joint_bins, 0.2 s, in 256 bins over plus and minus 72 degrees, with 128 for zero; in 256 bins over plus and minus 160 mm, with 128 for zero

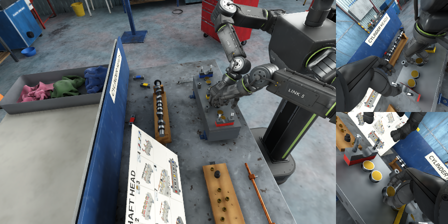R joints 109 2 -112 107 62 -66 101, 444 114 135, 0 0 -100, 96 27 0, 24, tips 13 19 105, 20 55 105, 6 56 106, -8 36 47, -18 35 43. L joints 126 72 -116 130 85 -57 31, 443 216 228, 0 0 -100, -87 49 1, 38, tips 13 -14 105, 20 -64 105, 5 -64 106, -9 -33 56, -18 -32 50. Torso joints 702. Base. Camera 672 728 773, 1 -68 -73, -99 8 -9

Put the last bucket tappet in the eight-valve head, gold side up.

128 128 128 128 128 128 128 29 128 125 129 128 130 129 127 130 128 128 128 128 128 128 128 125 121 126 122 124 134 135 140 128 130 128 128 125 128 129 126 128 128 128 128 128 128 128 127 128 128 128
